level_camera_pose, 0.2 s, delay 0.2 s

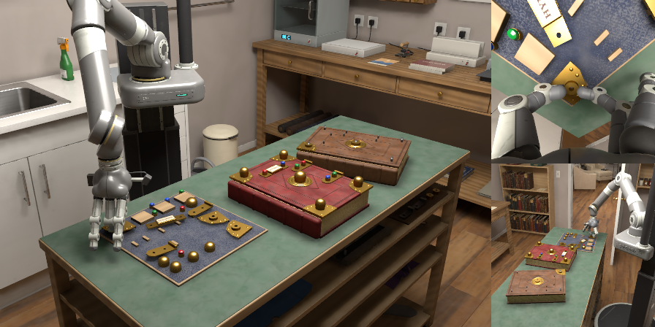R -349 725 1179, 0 100 0, -3 0 -100, 18, tips 0 -24 158, 30 119 162, 0 17 160, -30 118 162. Base. Camera 1616, 0 42 91, 100 0 0
R413681545500600500497500400018t500500500i500500500m500500500r500500500 B500500500

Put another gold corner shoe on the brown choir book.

R416670548500600500498500400003t500507497i500490507m500489495r500491506
